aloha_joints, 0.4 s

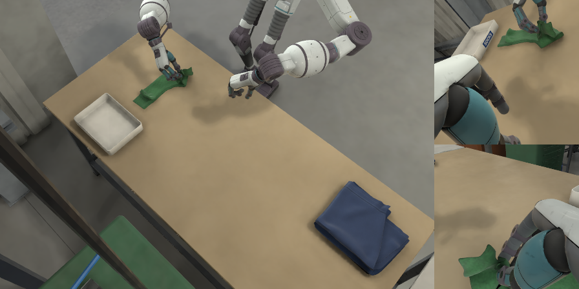R joints 65 22 -40 91 69 -66 15, 733 69 66, -33 47 -82, 82 57 0, 3, tips 22 48 152, 30 72 154, 6 72 153. L joints 57 66 -24 102 89 -70 -31, 680 416 156, 1 0 -100, -64 77 0, 23, tips 21 -28 153, 22 -87 155, 9 -54 93. Torso joints 452. Base. Camera 1520 1111 1677, -34 -35 -88, -68 73 -2
[0.996, 1.150, -0.425, 1.776, 1.559, -1.222, -0.537, 0.19, 0.021, -0.028, 0.153, 0.022, -0.087, 0.155, 0.009, -0.054, 0.093, 1.142, 0.391, -0.706, 1.594, 1.196, -1.149, 0.267, 0.03, 0.022, 0.048, 0.152, 0.030, 0.072, 0.154, 0.006, 0.072, 0.153, 0.452, 0.000, 0.000, 0.000]

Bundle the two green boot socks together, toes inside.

[0.996, 1.150, -0.425, 1.776, 1.559, -1.222, -0.537, 0.19, 0.021, -0.028, 0.153, 0.022, -0.088, 0.155, 0.009, -0.054, 0.093, 1.122, 0.384, -0.674, 1.539, 1.280, -1.139, 0.213, 0.00, 0.022, 0.054, 0.150, 0.029, 0.067, 0.153, 0.006, 0.071, 0.153, 0.452, 0.000, 0.000, 0.000]
